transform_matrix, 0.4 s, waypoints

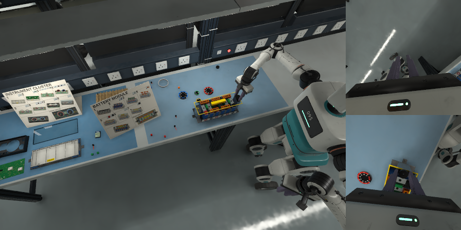R 364 -328 883, 0 0 -100, -41 91 0, 39. L 333 341 1064, 0 0 -100, 88 -48 0, 22. Base. Camera 827 432 2004, 2 -48 -87, -100 2 -3
right matrix: -0.912 -0.409 -0.004 0.364 -0.409 0.912 -0.001 -0.328 0.004 0.001 -1.000 0.883; gripper: 0.039
left matrix: 0.475 0.880 0.000 0.333 0.880 -0.475 -0.003 0.341 -0.003 0.001 -1.000 1.064; gripper: 0.022
base: 0.000 0.000 0.000

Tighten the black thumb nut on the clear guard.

right matrix: -0.918 -0.396 -0.004 0.364 -0.396 0.918 0.000 -0.329 0.004 0.001 -1.000 0.883; gripper: 0.019
